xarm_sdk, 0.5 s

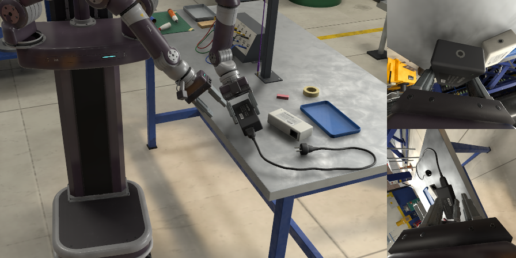R 349 386 121, 21 67 -71, -17 -69 -70, 47. L 306 504 52, 67 26 -70, 5 92 39, 69. Camera 1734 -12 955, -82 19 -54, 22 98 2
right.set_servo_cartesian([349.3, 386.0, 121.1, -135.6, -1.5, -15.6])
right.set_gripper_position(425)
left.set_servo_cartesian([306.2, 504.5, 52.4, 150.6, 37.0, 157.9])
left.set_gripper_position(623)

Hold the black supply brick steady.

right.set_servo_cartesian([352.6, 390.8, 109.9, -133.4, -0.4, -14.8])
left.set_servo_cartesian([290.8, 490.0, 60.5, 131.0, 35.9, 135.0])
left.set_gripper_position(534)
